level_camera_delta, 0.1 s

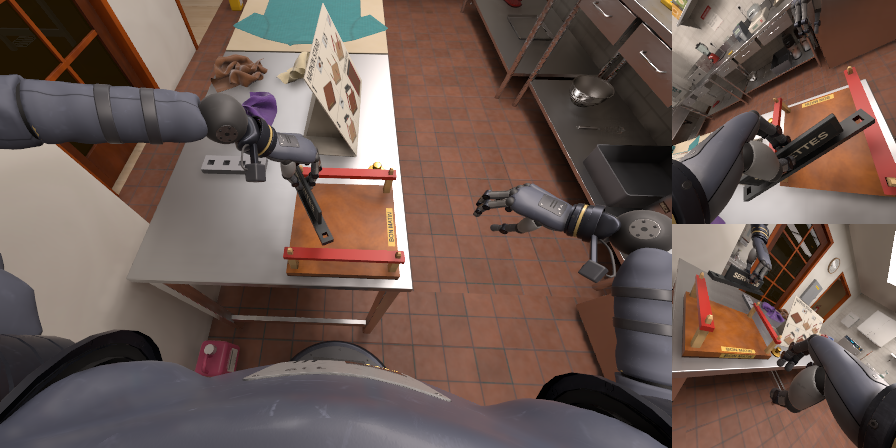R 331 505 305, -31 91 28, -68 -42 61, 34, tips 15 22 125, 24 71 126, 6 72 125, -10 40 66, -21 39 60. L -69 476 380, 2 100 2, -92 2 -38, 4, tips 15 -35 124, 24 -54 126, 6 -53 125, -10 -43 56, -22 -42 51. Base. Head 5 60. Camera 678, 0 87 50, 100 0 0

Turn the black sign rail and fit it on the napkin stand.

R500500500t500500500i500501500r500500499l500500500 L494500499501511500496t500492498i499504498m499504498r500501500l500500500 B500500500 E500500
